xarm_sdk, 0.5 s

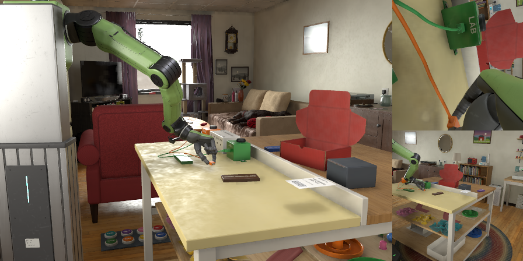R 81 -612 33, -62 -30 -73, 37 -93 7, 5, tips 14 31 124, 16 59 126, 7 44 68, -10 40 60. Base. Camera -1291 -525 387, 99 -2 -17, -2 -100 -1
arm.set_servo_cartesian([81.1, -611.8, 33.5, 174.3, 43.1, 18.0])
arm.set_gripper_position(46)
arm.move_thumb(14.1, 31.0, 124.1)
arm.move_index(15.9, 58.6, 125.7)
arm.move_middle(6.6, 43.8, 68.0)
arm.move_ring(-10.0, 40.0, 59.8)
base.move(0.0, 0.0, 0.0)

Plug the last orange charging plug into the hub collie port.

arm.set_servo_cartesian([126.4, -609.1, 73.5, 176.0, 45.4, 31.6])
arm.set_gripper_position(0)
arm.move_thumb(15.8, 44.2, 120.1)
arm.move_index(17.8, 45.9, 121.4)
arm.move_middle(6.7, 43.9, 63.2)
arm.move_ring(-10.0, 41.0, 56.8)
base.move(0.1, 0.0, 0.0)
